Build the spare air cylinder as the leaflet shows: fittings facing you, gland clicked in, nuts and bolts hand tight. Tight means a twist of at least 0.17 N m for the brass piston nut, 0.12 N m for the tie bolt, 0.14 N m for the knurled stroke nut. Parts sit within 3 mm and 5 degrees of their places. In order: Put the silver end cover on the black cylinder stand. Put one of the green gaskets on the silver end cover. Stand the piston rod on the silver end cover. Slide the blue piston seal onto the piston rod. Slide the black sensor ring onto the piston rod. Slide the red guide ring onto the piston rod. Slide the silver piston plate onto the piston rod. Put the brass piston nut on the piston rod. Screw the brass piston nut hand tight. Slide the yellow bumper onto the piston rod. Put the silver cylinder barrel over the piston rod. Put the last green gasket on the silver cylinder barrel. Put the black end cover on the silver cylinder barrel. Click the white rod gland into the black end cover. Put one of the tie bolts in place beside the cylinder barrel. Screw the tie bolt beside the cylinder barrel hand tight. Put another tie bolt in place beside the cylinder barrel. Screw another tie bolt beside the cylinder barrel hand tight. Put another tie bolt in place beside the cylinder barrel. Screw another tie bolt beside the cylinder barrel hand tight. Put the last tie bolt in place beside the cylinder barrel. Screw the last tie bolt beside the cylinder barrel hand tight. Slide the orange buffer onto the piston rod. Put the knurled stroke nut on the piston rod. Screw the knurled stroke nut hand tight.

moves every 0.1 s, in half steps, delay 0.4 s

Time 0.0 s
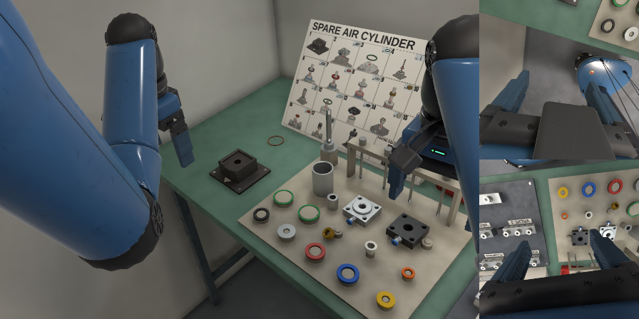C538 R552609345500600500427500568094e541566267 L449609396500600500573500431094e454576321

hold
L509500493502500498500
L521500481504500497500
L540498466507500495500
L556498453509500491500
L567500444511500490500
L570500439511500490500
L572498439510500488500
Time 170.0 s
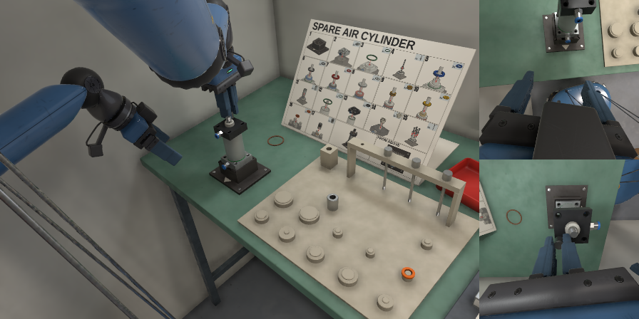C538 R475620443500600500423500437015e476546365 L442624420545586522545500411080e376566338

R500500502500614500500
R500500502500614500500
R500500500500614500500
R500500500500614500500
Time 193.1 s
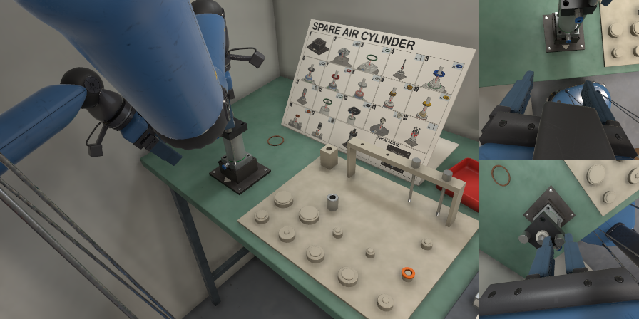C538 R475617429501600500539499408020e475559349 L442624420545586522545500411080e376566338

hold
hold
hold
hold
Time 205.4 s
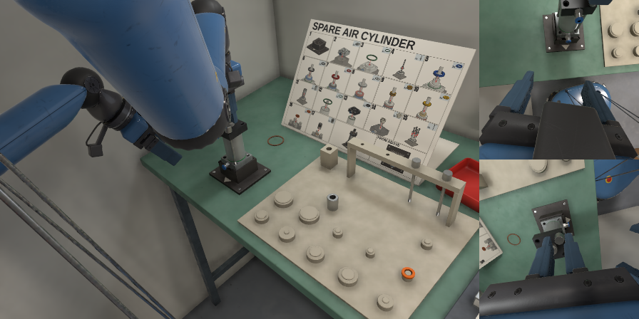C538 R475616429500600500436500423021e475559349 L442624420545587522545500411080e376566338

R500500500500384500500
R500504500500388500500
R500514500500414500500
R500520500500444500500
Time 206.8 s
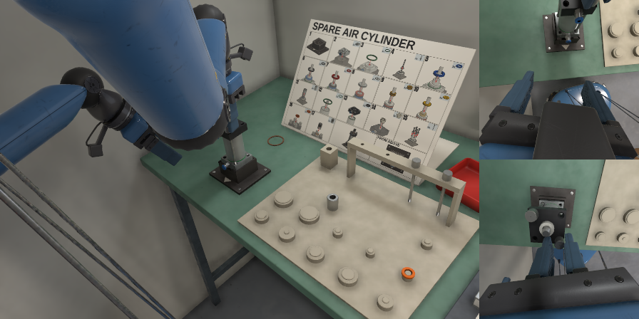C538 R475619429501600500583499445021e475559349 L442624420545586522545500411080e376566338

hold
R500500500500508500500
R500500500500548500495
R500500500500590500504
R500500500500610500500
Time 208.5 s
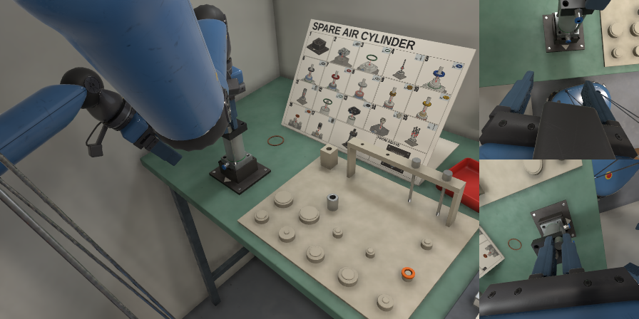C538 R475620429500600500407500464015e475559349 L442624420545586522545500411080e376566338

R500500502500614500500
R500500500500614500500
R500500500500614500500
R500500500500614500500
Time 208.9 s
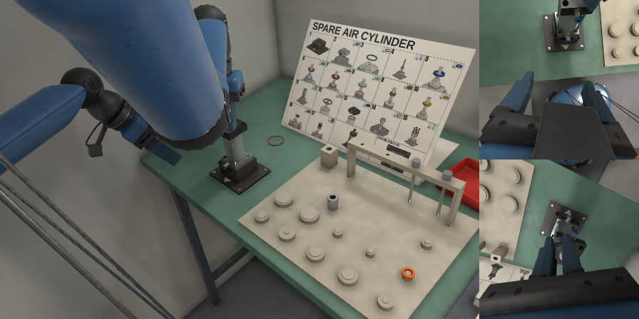C538 R475620429499600500412500548015e476559349 L442624420545586522545500411080e376566338

R500500500500614500500
R502500500500614500500
R502500500500614500500
R502500500500614500500
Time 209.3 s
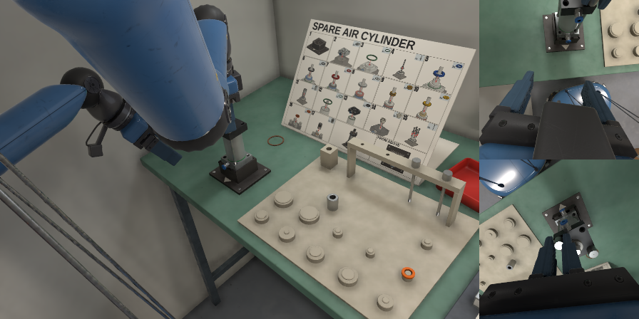C538 R474620429499600500479500598015e475559349 L442624420545586522545500411080e376566338

R500500500500606500515
R500500500500566500506
R500500500500524500500
hold
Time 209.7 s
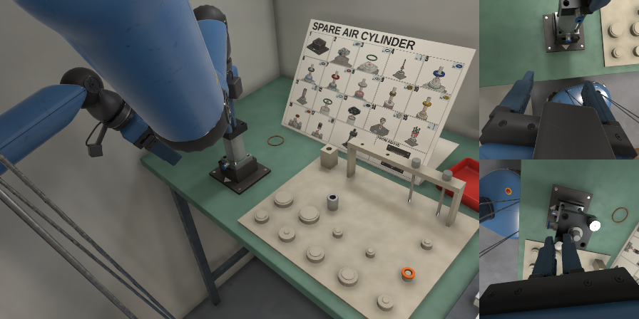C538 R475620429500600501561500580015e475559348 L442624420545586522545500411080e376566338

hold
hold
R500498500500496500500
R500488500500480500500
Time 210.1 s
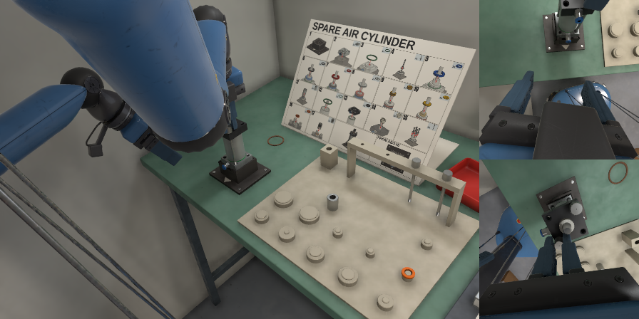C538 R475620429500600501587500549021e475559348 L442624420545586522545500411080e376566338

R500478500500458500500
R500482498500426500500
R500492498500400500500
R500498500500388500500
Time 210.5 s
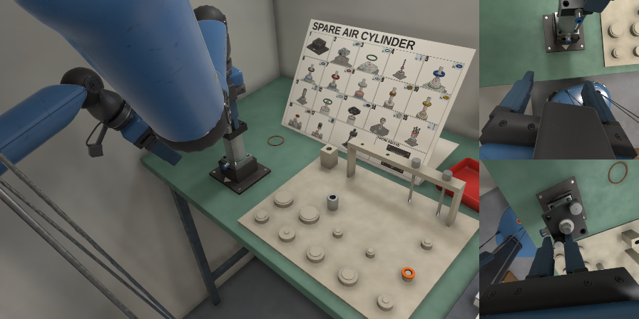C538 R475619429500600501586500552021e475559348 L442624420545587522545500411080e376566338

R500500500500384500500
R500500500500384500500
R500500500500384500500
R500500500500384500500
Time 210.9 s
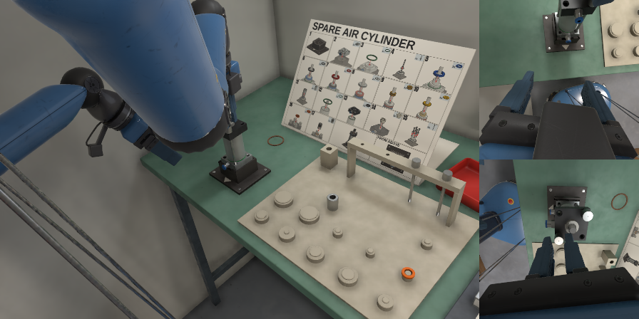C538 R475616429500600501540499591021e475559348 L442624420545586522545500411080e376566338

R500498500500384500500
R500500498500384500500
R500500500500384500500
R500500500500384500500
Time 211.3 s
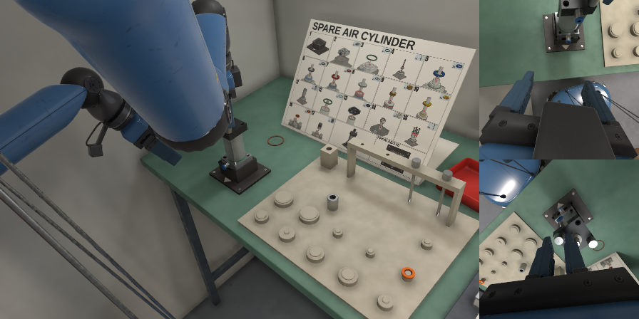C538 R475616429499600500455499589021e476559349 L442624420545587522545500411080e376566338

R500498500500384500500
R500498500500384498500
R500500500500384500500
R500500500500384500500
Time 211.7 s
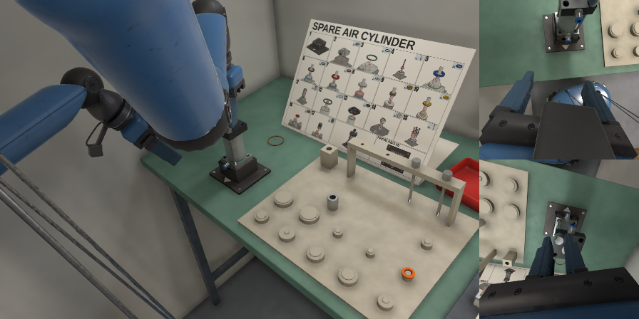C538 R475616429499600500403499522021e476559349 L442624420545587522545500411080e376566338

R500500500500384500500
R500500500500384500500
R498500498500384500500
R500500500500384500500
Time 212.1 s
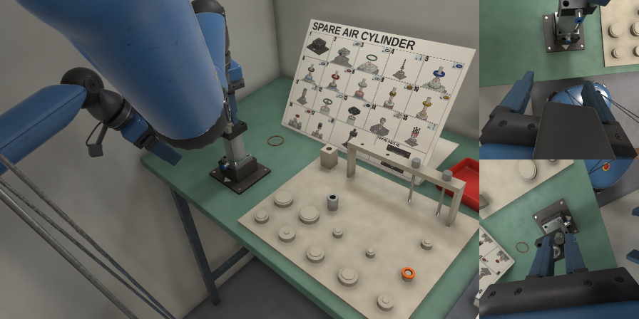C538 R475616429500600499421499439021e475559349 L442624420545586522545500411080e376566338

R500500500500384500500
R500500500500386500500
R500504500500390500500
R498514498500412500500
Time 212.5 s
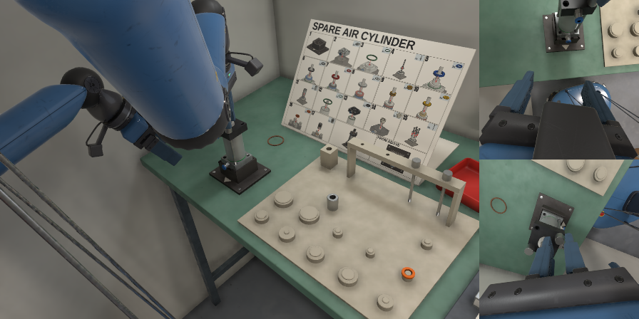C538 R475616429500600500497500400021e475559349 L442624420545587522545500411080e376566338

R498522498500442500479
R500514500500472500500
hold
hold
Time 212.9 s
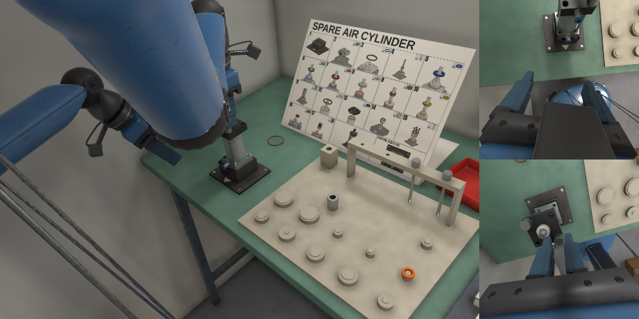C538 R475617429501600500571499430021e475559349 L442624420545587522545500411080e376566338

R500500502500508500500
R500500502500548500500
R500500500502592500500
R500500500502612500500
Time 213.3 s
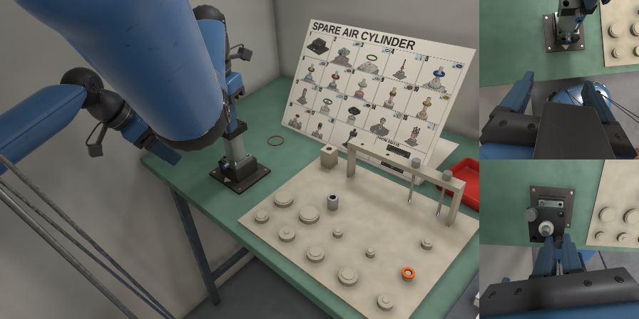C538 R475620429501600500583499445015e475559349 L442624420545586522545500411080e376566338

R500500500500616500500
R500500500500614500500
R500500500500614500500
R500500500500616500500
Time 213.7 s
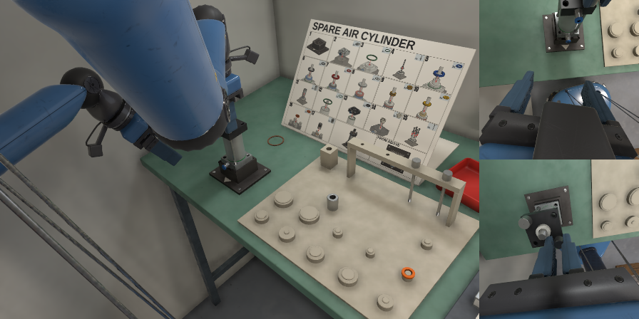C538 R475620429501600500549500413015e475559349 L442624420545586522545500411080e376566338

R500500500500616500500
R500500500500616500500
R500500500500616500500
R500500500500614500500
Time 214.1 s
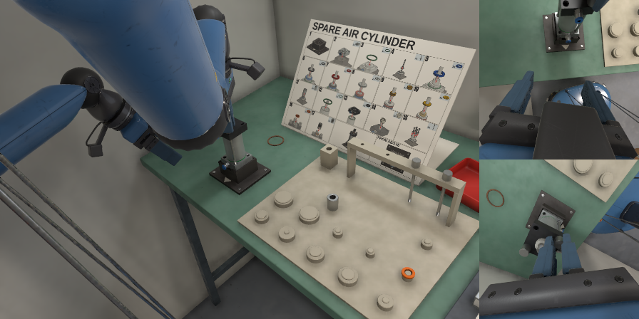C538 R475620429501600499465500406015e475559349 L442624420545586522545500411080e376566338

R500500500500614500500
R500500500500616500500
R500500500500616500500
R500500500500616500500
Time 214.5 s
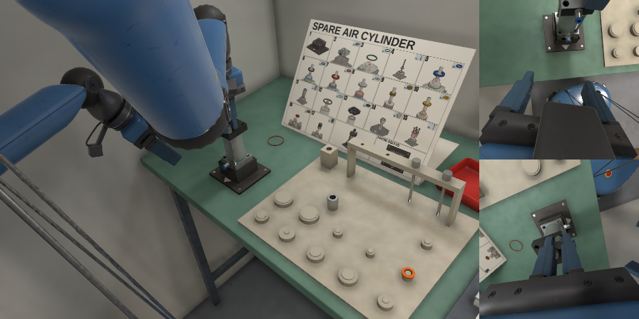C538 R475620429500600499406500467015e475559349 L442624420545587522545500411080e376566338

R500500500500616500500
R500500500500616500500
R500500500500616500500
R500500500500616500500
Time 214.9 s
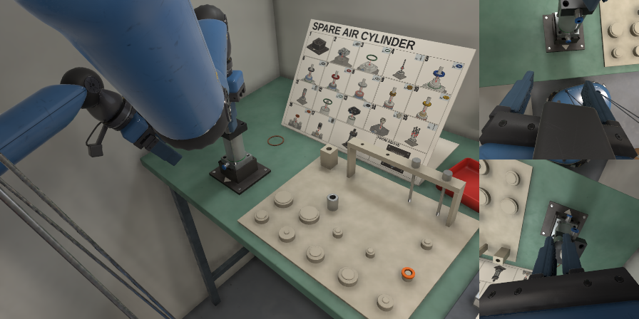C538 R475620429499600500414500551015e476559349 L442624420545587522545500411080e376566338

R500500500500616500500
R500500500500616500500
R500500500500616500500
R500500500500616500500
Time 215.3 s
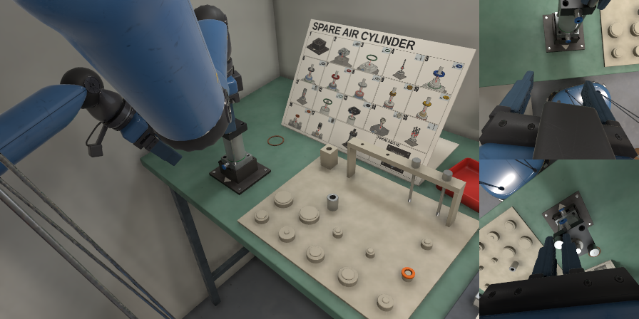C538 R475620429499600500484500599015e476559349 L442624420545587522545500411080e376566338

R500500500500610500500
R500500500500568500500
R500500500500524500500
hold
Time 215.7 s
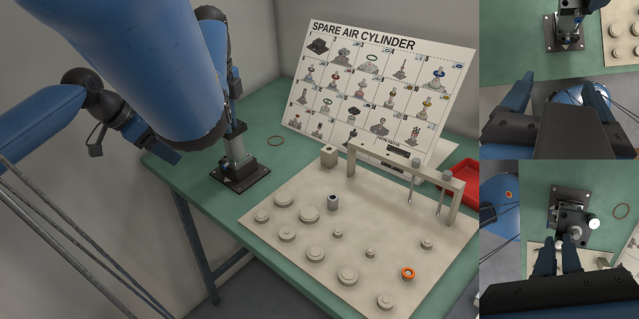C538 R475620429500600501565500576014e475559348 L442624420545586522545500411080e376566338

hold
R500500500500524500500
R500500500500542500500
R500500500500532500500
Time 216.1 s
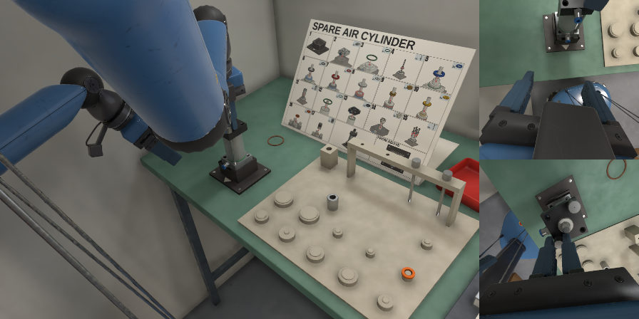C538 R475620429500600501590500543014e475559348 L442624420545586522545500411080e376566338

hold
hold
R502500500500502500514
R502500500500502500506
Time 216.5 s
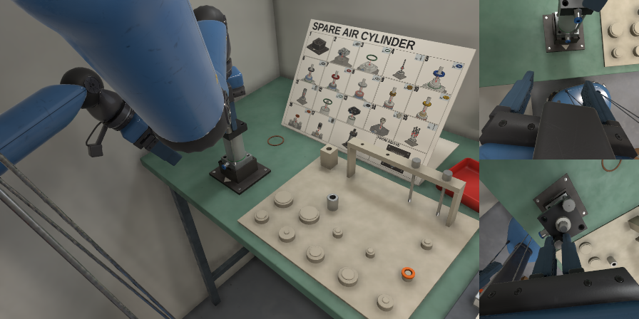C538 R475620429500600501597500526015e475559348 L442624420545586522545500411080e376566338

hold
hold
R500498500500500500500
R504484498
R514474495500494500509
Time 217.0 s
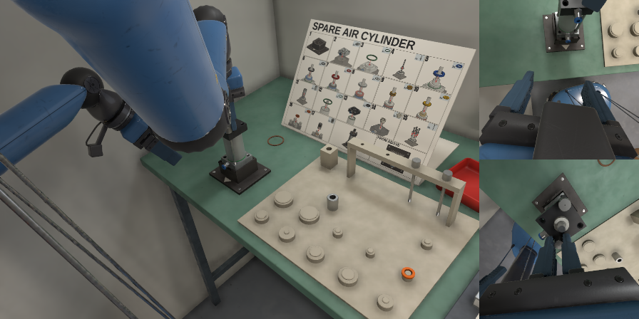C538 R475620429500600501597500523018e475559348 L442624420545586522545500411080e376566338

R545484484500478500500
R576498471500458500500
R595506465500444500500
R603508462500434500500
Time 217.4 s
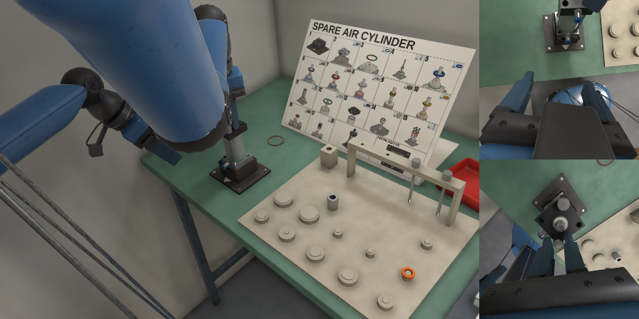C538 R476618429500600501597500524020e476560348 L442624420545587522545500411080e376566338

R605508462500430498500
R605508462500430498500
R603506462500430500500
R601506462500430500500
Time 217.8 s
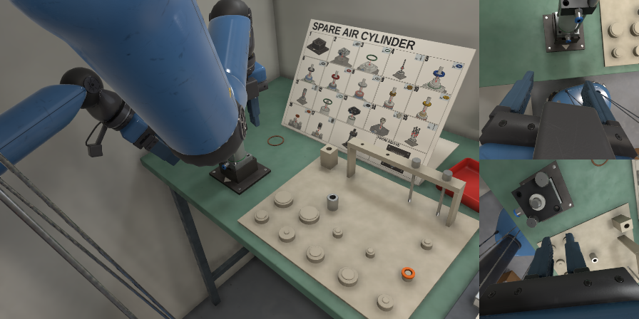C538 R492617422499600501584500555029e483563342 L442624420545586522545500411080e376566338

R603506462500430498500
R605508462500430498500
R605508462500430498500
R603506462500430498500
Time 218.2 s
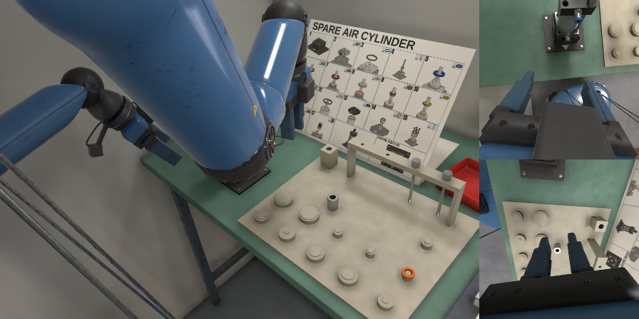C538 R515619413499600501544500590029e490564337 L442624420545586522545500411080e376566338

R603508460500432498500
R601510462500436500500
R593514465498446500500
R583516470500458498500
